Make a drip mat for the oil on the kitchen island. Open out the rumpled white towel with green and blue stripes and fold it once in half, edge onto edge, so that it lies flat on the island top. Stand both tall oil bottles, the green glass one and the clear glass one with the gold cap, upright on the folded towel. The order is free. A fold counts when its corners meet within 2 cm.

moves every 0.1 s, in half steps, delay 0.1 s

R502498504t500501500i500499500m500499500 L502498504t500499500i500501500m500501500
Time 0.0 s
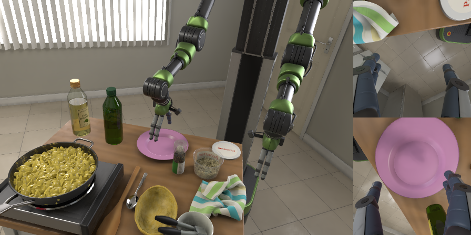C531 R497660489500600500457500410126t500425646i512574647m488574647e525574547 L597660441500600500543500590126t500575645i512426647m488426647e625574499

R495492486492490506500t500509500i500491500m500491500 L484492491492490504500t500491500i500509500m500509500
R486482459479474517500t500512500i500488500m500488500 L457482472482476509500t500488500i500512500m500512500
R476470431467460526500t500511499i500489499m500489499 L430468454475462513500t500489500i500511500m500511500
R474456417459450530500t500510499i500490499m500490499 L415458446471452518500t500489500i500511500m500511500
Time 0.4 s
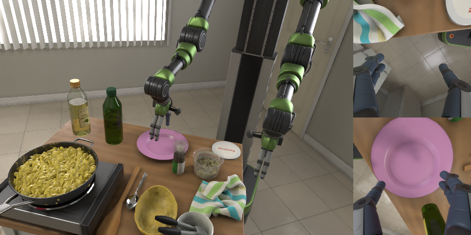C531 R496659486496600495463493407111t500435646i512563647m488563647e526575547 L593659439498600495538505593111t500565646i512436647m488436647e624574499

R474438415458444532500t500511500i500489500m500489500 L411444444473448517500t500489500i500511500m500511500
R478420417460442534500t500512500i500488500m500488500 L413436448477448517500t500489500i500511500m500511500
R482400425460442536500t500512500i500488500m500488500 L417424450481450515500t500489500i500511500m500511500
R488386431462442536500t500512500i500488500m500488500 L420418454485452515500t500489500i500511500m500511500
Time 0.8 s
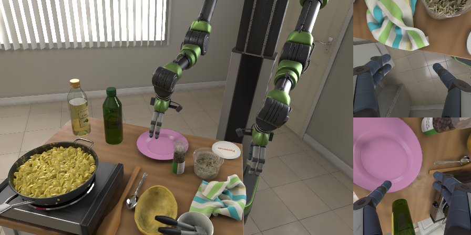C531 R491650472485594471494469405084t500449645i512550647m488549647e531579551 L580651430493598480511520597085t500552646i512449647m488449647e622572498

R493374438464442536500t500512500i500488500m500488500 L424412456485454513500t500489500i500511500m500511500
R495368446464444538500t500505500i500496500m500496500 L424412458487454513500t500489500i500512500m500512500
R498364452464444538500t500515498i500489499m500489499 L424410460487454513500t500489500i500512500m500512500
R500364456464444538500t500505500i500497500m500497500 L426408460487452515500t500488500i500512500m500512500
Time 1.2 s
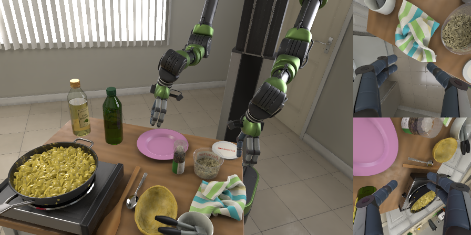C531 R490631461481583448529454416061t500461645i512539647m488539647e535584556 L568638422493595471485528595058t500538646i512463647m488463647e618568497

R502362458464444536500t500514497i500488498m500488498 L428406462487452515500t500488500i500512500m500512500
R506362462464444536500t500495501i500502501m500502501 L428406464485454515500t500494499i500504499m500504499
R506358466464446538500t500494501i500503501m500503501 L430404466485454517500t500485495i500512497m500512497
R506358470466448540500 L430404468487454517500t500495499i500504499m500504499
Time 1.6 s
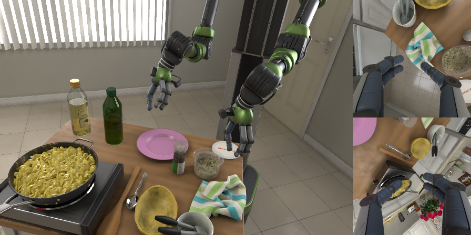C531 R490610454485568428560448439047t500468645i512532646m488532646e537588561 L556624415495593462460532586034t500526645i512474646m488474646e613564495

R506356470466448542500 L430400470487452519500t500488497i500510498m500510498
R507358472468450542500 L430400470487452519500t500505502i500498501m500498501
R511358473466450542500 L432400471487450519500
R515358475466450542500 L433398473487452519500
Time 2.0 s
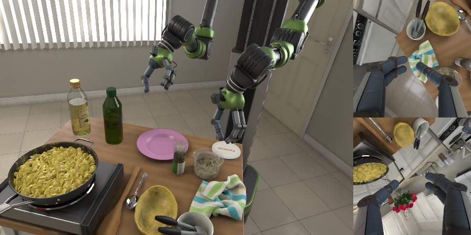C531 R491588448494552415584456468055t500463645i512535647m488535647e537589563 L545610410497589455437533570022t500519644i512481645m488481645e609559494

R517358477466450544500 L435396475487452521500
R521358479464450546500 L437394477487452521500
R523358479464452546500 L439392479485450523500
R525356481464454546500 L441392481485450523500
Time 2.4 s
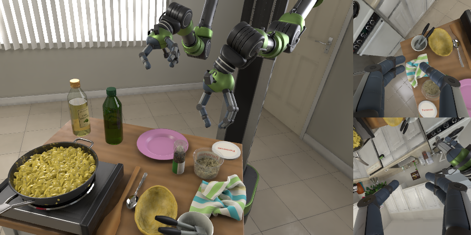C531 R494566444509536407597474499055t500463645i512535647m488535647e535588563 L535594405501586449418530549029t500524645i512478646m488478646e603553494

R521382485470464538500 L451410486487460519500
R516422493 L470440492493474512500
hold
hold
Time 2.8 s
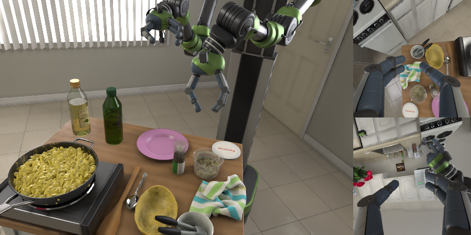C531 R497549442520525405598494519055t500463645i512535647m488535647e533586561 L528581403504583445407524529029t500524645i512478646m488478646e598547494

hold
hold
R502500502
hold
hold
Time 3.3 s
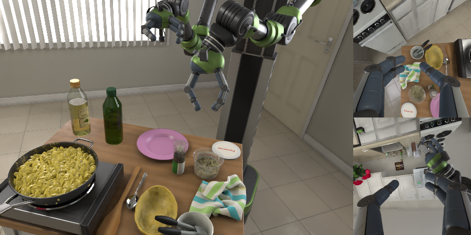C531 R497548442521524405598495520055t500463645i512535647m488535647e532586560 L527581403504583444407523528029t500524645i512478646m488478646e597546494

L506498506
R504498504
hold
hold
L504496502
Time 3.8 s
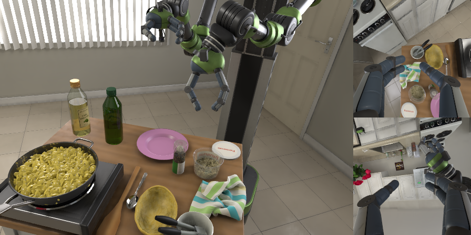C531 R497548442521524405598495520055t500463645i512535647m488535647e532586561 L528581403504583444407523528029t500524645i512478646m488478646e598547494

R502498502
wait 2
R502502502 L502502504
R502510502e498510498 L502508504e500506498
R502520502e498520498 L504520504e500516498
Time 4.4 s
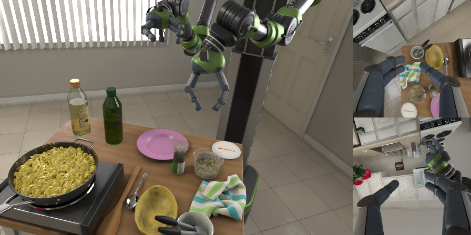C531 R497548442521524405598495520055t500463645i512535647m488535647e532586561 L528581403504583444407523528029t500524645i512478646m488478646e598547494

R502532502e498534496 L504532504e500530496
R502542502e498544496 L504542502e500538496
R502552502e498552498 L502552502e498546496
R502562502e500558500 L502562502e500552498
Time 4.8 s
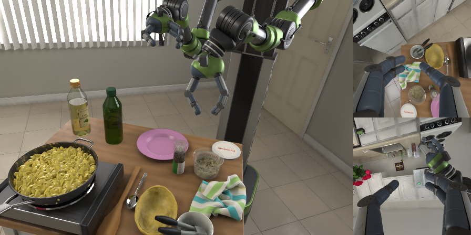C531 R497553442521524405598495520055t500463645i512535647m488535647e532590561 L528585403504583444407523528029t500524645i512478646m488478646e598551494

R504568502e500560502 L502568502e500556498
R504568502e500562502 L502568504e500556498
R504564502e500560500 L502562504e500556498
R502562502e498560500 L502562502e500554498
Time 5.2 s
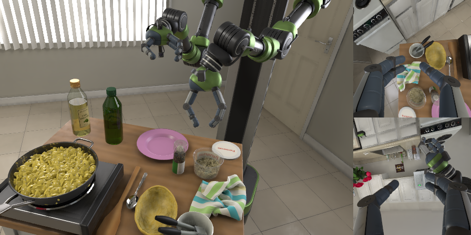C531 R497563442521525405598495520055t500463645i512535647m488535647e533600561 L528595403504583444407523528029t500524645i512478646m488478646e598561494

R502560502e498560498 L504560502e500554496
R502560502e498560498 L504560502e500554496
R502556502e498558496 L504556502e500554496
R502558502e498558498 L502558502e500554498
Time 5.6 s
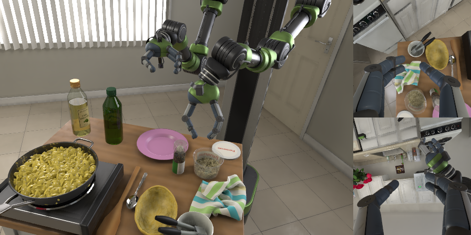C531 R497573442521524405598495520055t500463645i512535647m488535647e533609561 L528605403504583444407523528029t500524645i512478646m488478646e598570494

R502556502e498558496 L502556502e498554496
R502558502e498560498 L502558502e498554498
R502560502e498560498 L502560504e500556498
R502558502e498558498 L502558504e500556498
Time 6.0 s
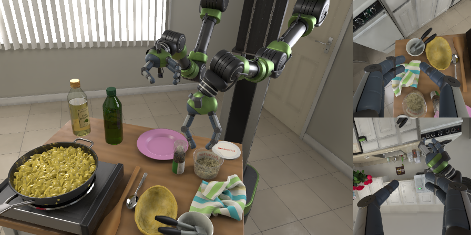C531 R497582442521524405598495520055t500463645i512535647m488535647e533619561 L528614403504583444407523528029t500524645i512478646m488478646e598579494

R502560502e498558498 L502560504e500556498
R502560502e498560500 L502560502e500554498
R502558502e498558498 L504558502e500554496
R502558502e498558498 L504558502e500554496
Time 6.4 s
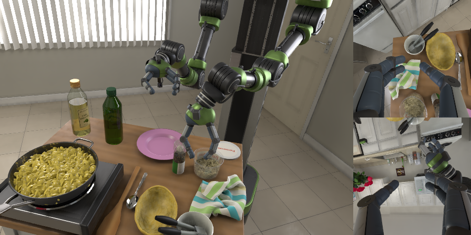C531 R497591442521524405598495520055t500463645i512535647m488535647e533628561 L528624403504583444407523528029t500524645i512478646m488478646e598589494

R502558502e498558498 L504558502e500554496
R502558502e498558498 L502558502e500554498
R502558502e498558498 L502558502e498554498
R502558502e498558498 L502558502e498554498
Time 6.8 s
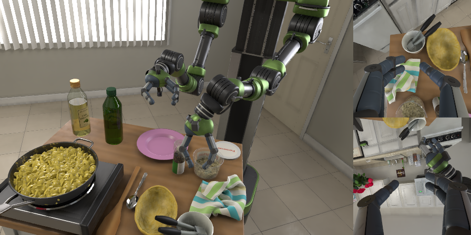C531 R497601442521524405598495520055t500463645i512535647m488535647e533637561 L528633403504583444407523528029t500524645i512478646m488478646e598598494

R502558502e498558498 L502558502e500554498
R502558502e498558498 L502558502e500554498
R502558502e498558498 L502556502e500554498
R502558502e498558498 L502556502e500554498
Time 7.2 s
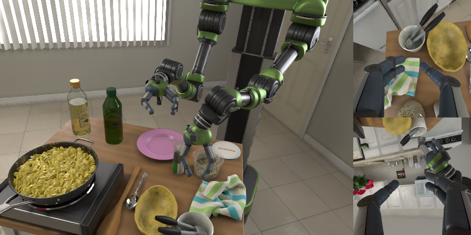C531 R497610442521524405598495520055t500463645i512535647m488535647e533647561 L528642403504583444407523528029t500524645i512478646m488478646e598607494

R502556502e498558498 L502556502e500554498
R502552502e498556496 L502552502e500554498
R502544502e496554492 L502546504e498552496
R502534502e496542492 L502534504e498540496
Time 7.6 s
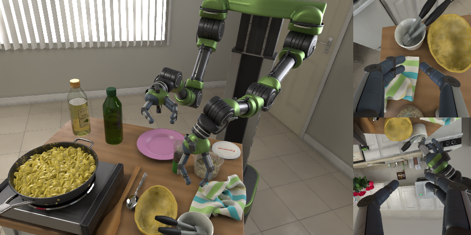C531 R497619442521524405598495520055t500463645i512535647m488535647e533656561 L528651403504583444407523528029t500524645i512478646m488478646e598616494

R502524502e498530494 L502524502e498526498
hold
hold
hold
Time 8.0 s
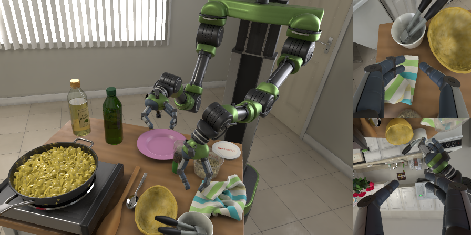C531 R497623442521524405598495520055t500463645i512535647m488535647e532662560 L528656403504583444407523528029t500524645i512478646m488478646e598622494

hold
R502500502500498500500 L504532494496498500500
L505564484490496501500
L507592476488496501500
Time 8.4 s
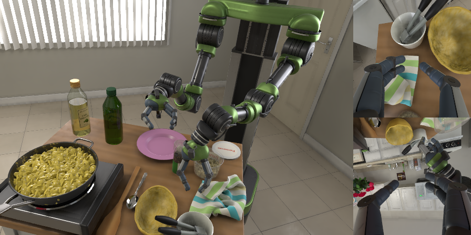C531 R497624442521524405598495520055t500463645i512535647m488535647e532662560 L528658402504583444407524528029t500524645i512478646m488478646e598622494

L507596474486496501500
L507580482
L505560490
L504544498
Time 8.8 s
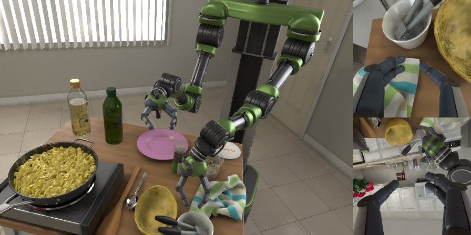C531 R497624442521525405598495521055t500463645i512535647m488535647e532662560 L528672398505579439406525524029t500524645i512478646m488478646e598624494

L504534502
L504522502
hold
R502500500 L504510504
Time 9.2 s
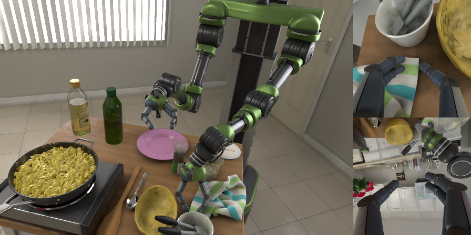C531 R497624442521524405598495521055t500463645i512535647m488535647e532662560 L528676398505578438406525524028t500523645i512478646m488478646e598624494

hold
Lt500502501
hold
Lt500499501i500503500m500503500
Lt500498501i500504500m500504500
Lt500497501
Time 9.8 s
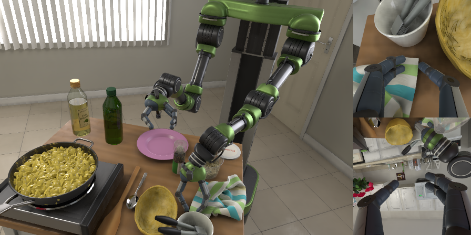C531 R497624442521524405598495521055t500463645i512535647m488535647e532662560 L528676398504578438406524524025t500522645i512479646m488479646e598624494

Lt500497501i500504501m500504501
Lt500496500i500504500m500504500
Lt500496500i500505500m500505500
Lt500496501i500505500m500505500
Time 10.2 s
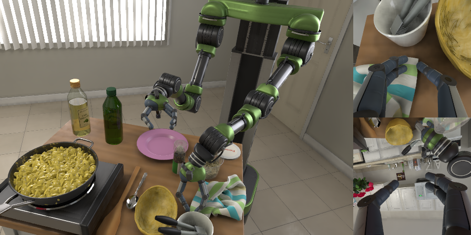C531 R497624442521524405598494521055t500463645i512535647m488535647e532662560 L528676398504578438406524524016t500517645i512484647m488483647e598624494

Lt500496501i500505500m500505500
Lt500496501i500505500m500506500
Lt500495500i500505500m500506500
Lt500495500i500505500m500502499
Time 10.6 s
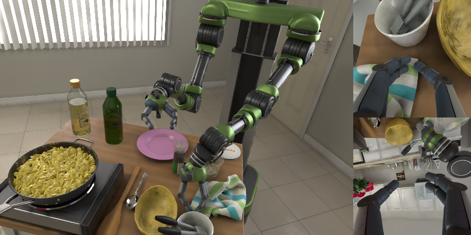C531 R498624442521524405598495521055t500463645i512535647m488535647e532662560 L528676398505578438406525524007t500512646i512489647m488486647e598624494

Lt500494500i500505500
R502500500 Lt500494500i500505500
L504506504t500494500i500505500m500501500
Lt500495500i500506500m500501500
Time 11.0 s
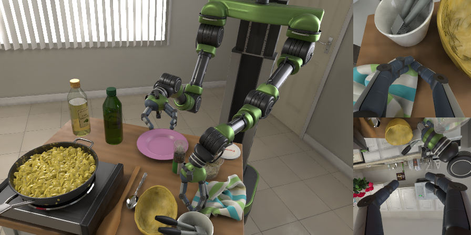C531 R498624442521524405598494521055t500463645i512535647m488535647e532662560 L528676398505578438406525524000t500506646i512495647m488486647e598624494

R502498502 Lt500489494i500509496m500509497
Lt500479487i500517491m500518493
Lt500472481i500523486m500524489
L502506504t500475483
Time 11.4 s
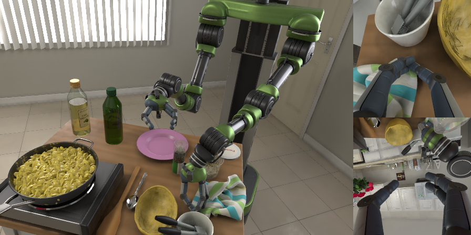C531 R498624442521524405598495521055t500463645i512535647m488535647e532662560 L529676398505578438406525524000t500500644i512497647m488488646e598624494

Lt500479485m500522490
Lt500481487i500519489
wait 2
L502496504t500485489i500516491m500517492
L502488504t500502498i500501497m500505497
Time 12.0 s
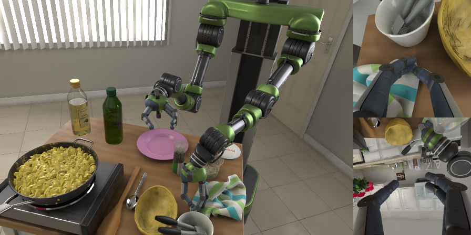C531 R498624442521524405598495521055t500463645i512535647m488535647e532662560 L529676398505578438406525524000t500496642i512500645m488490645e598624494

L502482504t500521503i500485501m500492501
L502478504t500526504i500482501m500486502
L504478502498502500500i500482502m500486502
L506482502498504498500t500513502i500487501
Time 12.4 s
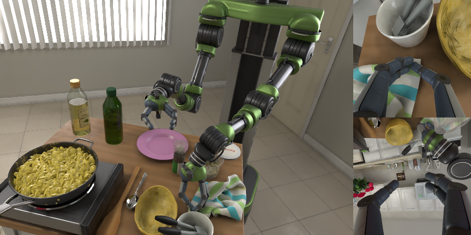C531 R497624442521525405598494521055t500463645i512535647m488535647e532662560 L528675398505579438406525524007t500511644i512490645m488485646e598624494

R502498502 L506484502
L506486502500504498500m500499500
hold
hold
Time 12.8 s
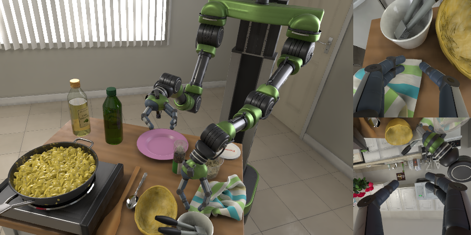C531 R498624442521524405598494521055t500463645i512535647m488535647e532662560 L529673398505578438407526525029t500524646i512478646m488477646e599625494

hold
hold
hold
hold
L500504502500512504500t500502500i500498500m500499500
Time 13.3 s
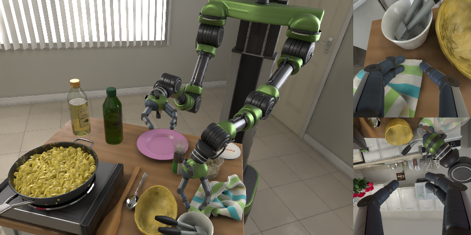C531 R497624442521524405598495521055t500463645i512535647m488535647e532662560 L529672398505578438407526526030t500524646i512477646m488477646e599625494

L500512504502522508500
L500520504503530510500t500501500
L500522504505528510500m500499500
L500522502502520508500
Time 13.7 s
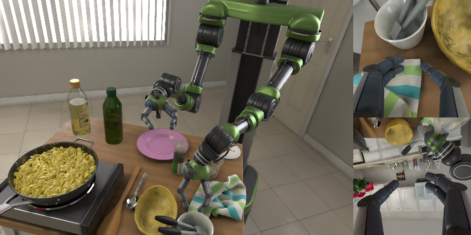C531 R497624442521524405598494521055t500463645i512535647m488535647e532662560 L528674398496579438410523536033t500526646i512475646m488476647e601627494

L502520502
L500514504
L502512504
hold
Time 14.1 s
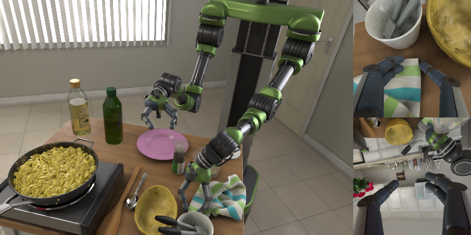C531 R498624442521524405598495521055t500463645i512535647m488535647e532662560 L528676398489579439412520542032t500524645i512475646m488475647e603627493

Lt500502500
Lt500503501
Lt500504501
Lt500499501i500504500m500504500
L504510504500500496500t500497501m500505500
L504510504500500494500i500504500m500505500
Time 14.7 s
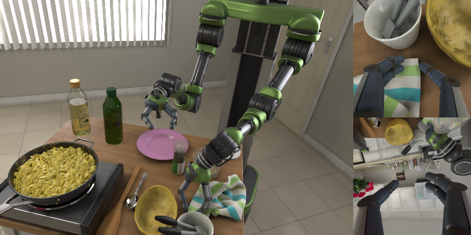C531 R497624442521524405598495521055t500463645i512535647m488535647e532662560 L528676398488579439412520542029t500523645i512477646m488477647e603627493

L504510504497500490500t500496500i500504500m500505500
L506510502497500488500t500496500i500504500m500505500
L506510502495500488500t500496500i500504500
L506510502495500488500t500495499i500504499m500505499
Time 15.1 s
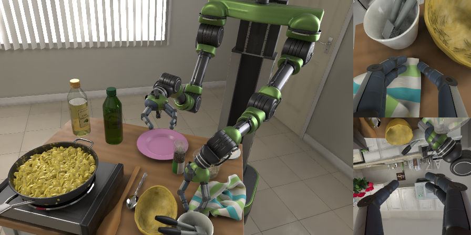C531 R497624442521524405598495521055t500463645i512535647m488535647e532662560 L527676398491578438412523542019t500518645i512482646m488482647e602626493

Lt500486494i500512496m500513495
Lt500478490i500518493m500520492
Lt500485493i500513495m500516494
Lt500494498i500506498m500510497
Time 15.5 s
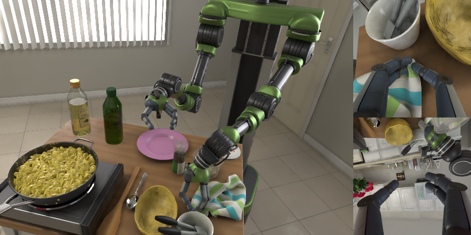C531 R498624442521524405598495521055t500463645i512535647m488535647e532662560 L528677397494577437414528542000t500506640i512491643m488489644e601625493

R500498502 L502506506t500498500i500502500m500506499
Lt500501502i500500501m500504500
Lt500500501i500501500m500505499
L502506504t500491496i500509497m500512496
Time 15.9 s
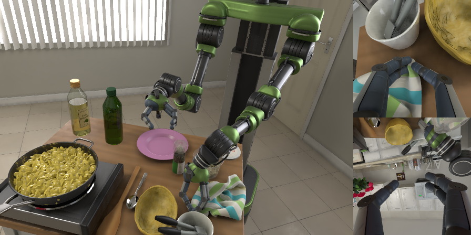C531 R498624442521524405598495521055t500463645i512535647m488535647e532662560 L528677398494577437414528542001t500507642i512491645m488488645e601625493

Lt500481489i500516492m500520491
Li500516493
Li500515493m500520491
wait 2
R502496502 L502502506
R502486502e500484500 L502492506e498478498
R500468502e500468500 L502476504e498460498
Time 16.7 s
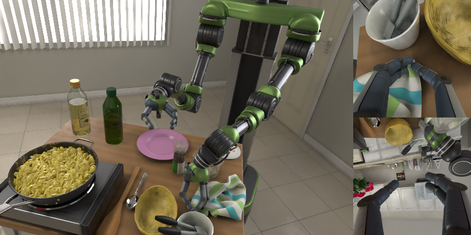C531 R498623442521524405598495521055t500463645i512535647m488535647e532662560 L528677398494577437414528542000t500506642i512493644m488490645e601625493

R500448502e500450498 L502454504e498442496
R502432504e498440496 L502432504t500484491i500513494m500518492e498436496
R502426504e498436494 L504422504t500489495i500508497m500513495e498432498
R502428502e498436496 L504428504t500495498i500504499m500508497e498430496
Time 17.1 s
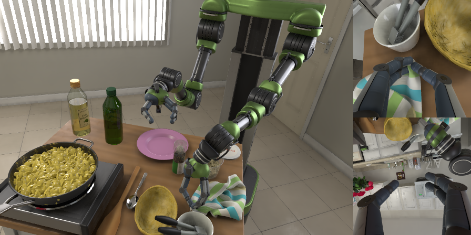C531 R497616442521524405598494521055t500463645i512535647m488535647e532656560 L528670398495578437414528542000t500506642i512494644m488490645e601620493

R502434500e500436496 L504432502e498428496
R502438500e500438498 L502436502e496428496
R502436502e500438498 L502436502e496430496
R502438502e500440498 L502438504m500509497e496430496
